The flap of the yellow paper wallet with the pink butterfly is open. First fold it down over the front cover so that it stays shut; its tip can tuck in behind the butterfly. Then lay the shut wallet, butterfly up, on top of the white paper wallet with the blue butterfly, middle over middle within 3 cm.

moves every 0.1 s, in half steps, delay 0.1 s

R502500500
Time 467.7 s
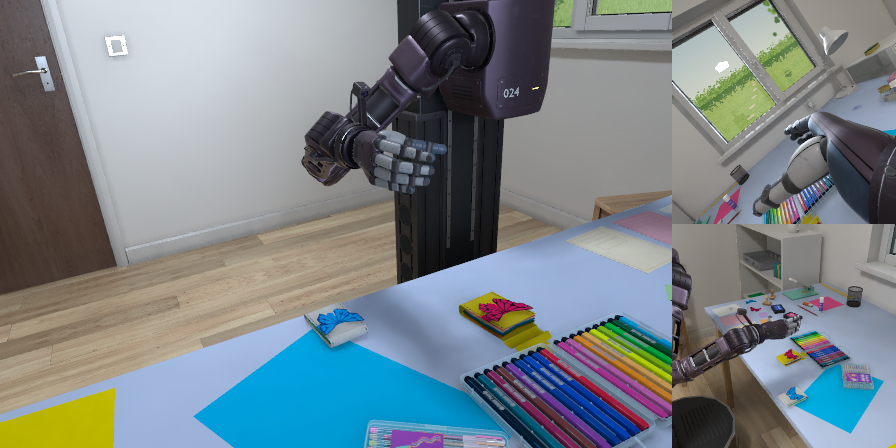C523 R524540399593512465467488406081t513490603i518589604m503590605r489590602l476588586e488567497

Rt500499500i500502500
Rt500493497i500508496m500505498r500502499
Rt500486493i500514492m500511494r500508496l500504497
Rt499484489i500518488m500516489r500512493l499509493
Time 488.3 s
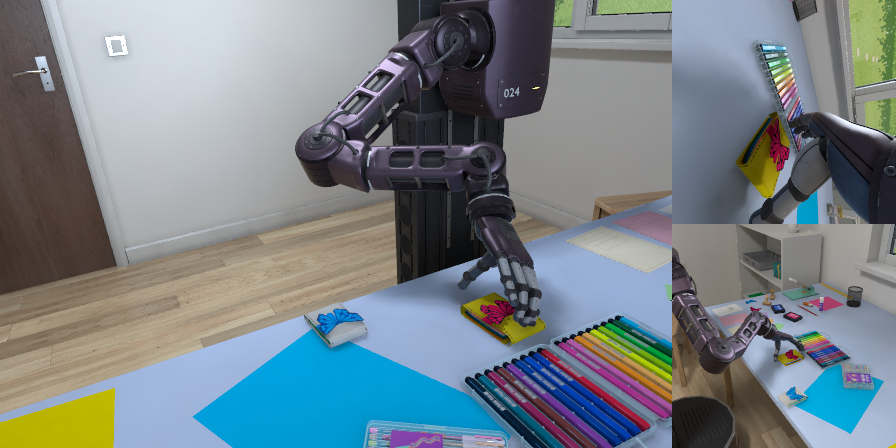C523 R543592393459587472547494412081t513480598i518599599m503598601r489598598l477594581e488551453

R504494499491498496500t500508503m500495501r500496501
R502502500489500495500m500497500r500497500
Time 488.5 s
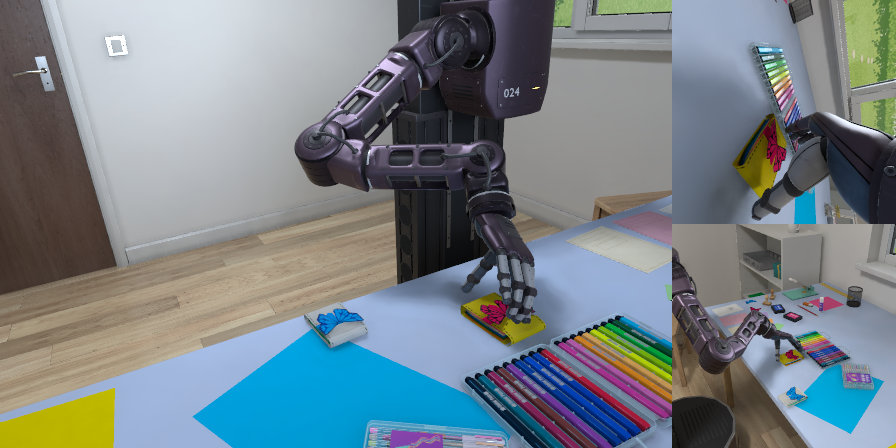C523 R543590393460586469548491413081t513489603i518588605m503587605r489588602l477585587e487551453

R501506502487500493500t500501500m500499500
R501506504491500494500t500504501i500496501m500498500
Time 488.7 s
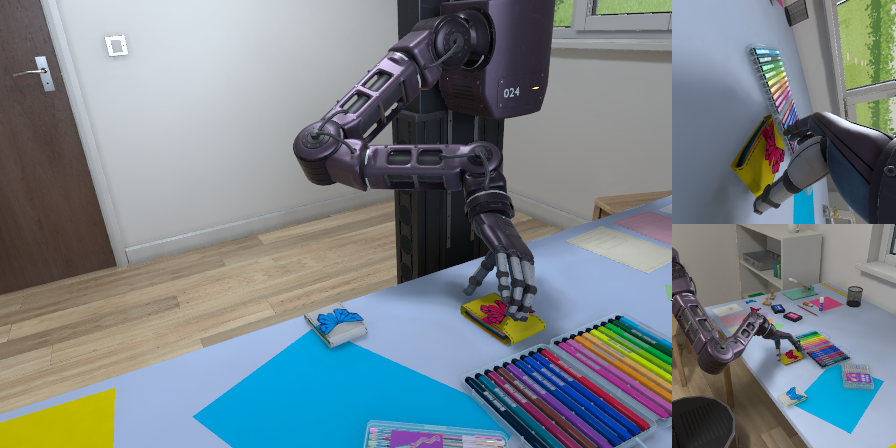C523 R544591393462586465548486413081t512492604i518586605m503586605r489586602l477584588e487551455

R501506504t500501500i500499500m500499500
R501506502498500500500i500501500m500501500
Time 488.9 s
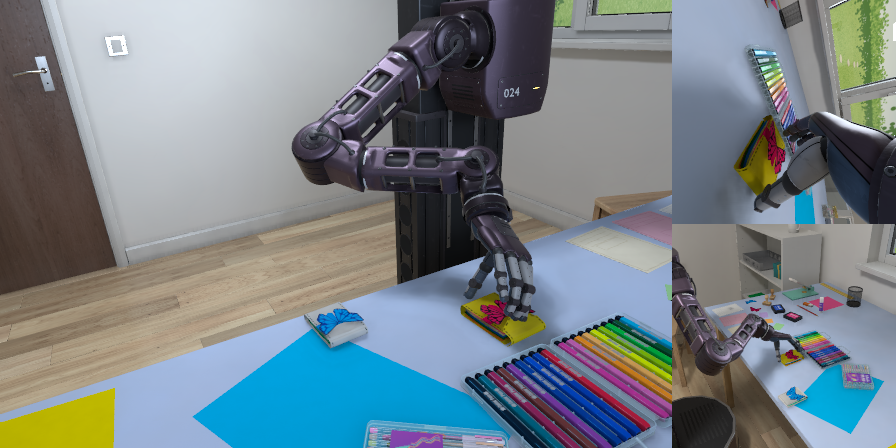C523 R544591393464585463547483414078t513494604i518584605m503585605r489586602l477584588e486551456

R502504500i500502500m500501500
R502502500
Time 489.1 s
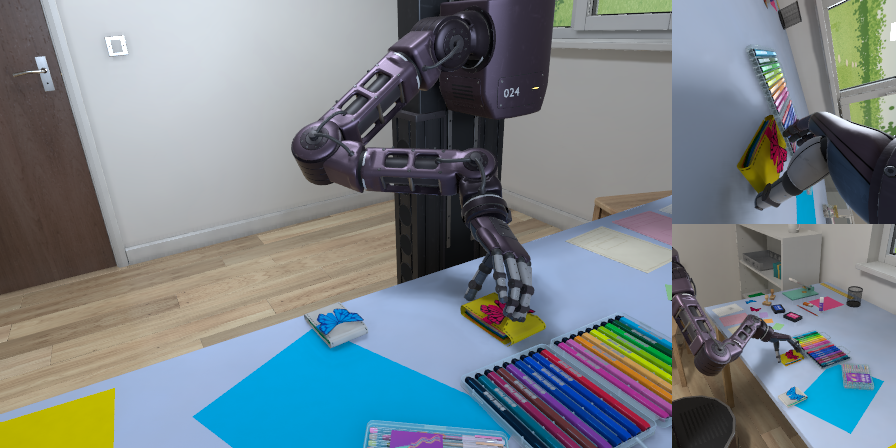C523 R544592393464585463547482414079t513494604i518585605m503585605r489586602l477584588e486552456

hold
hold
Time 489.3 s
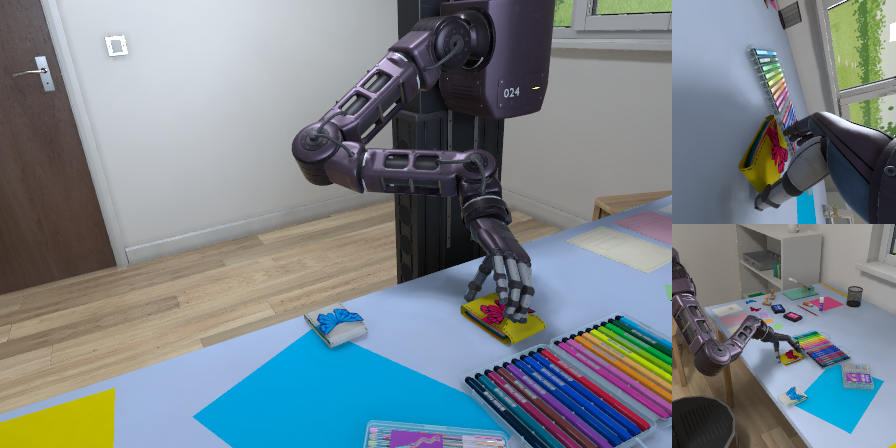C523 R544592393464585462547482414080t513493604i518586605m503586605r489586602l477584588e486552456

R499506504t500512500i500490500m500488500r500488500l500491504
R498510508503500503500
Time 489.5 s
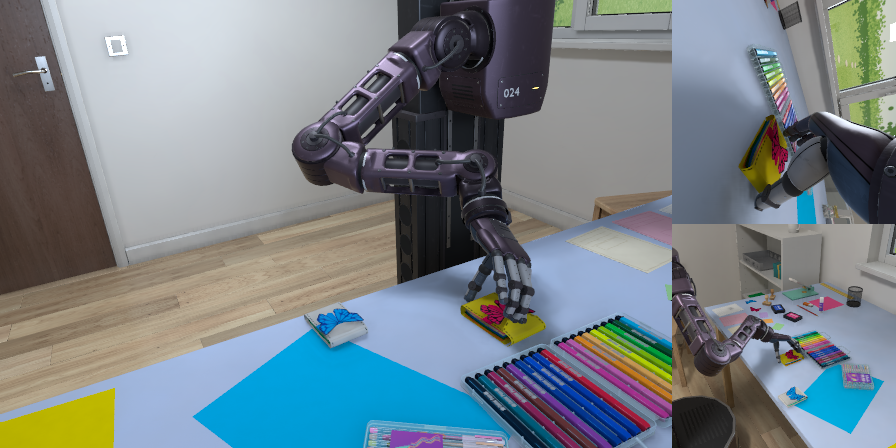C523 R544593393464585462547482414073t513496605i518582606m503582605r489582602l477582589e486552456

R496510509t500505500i500491499m500494500r500496500l500496502
R496510509t500496500i500495500m500497500r500497500l500498501
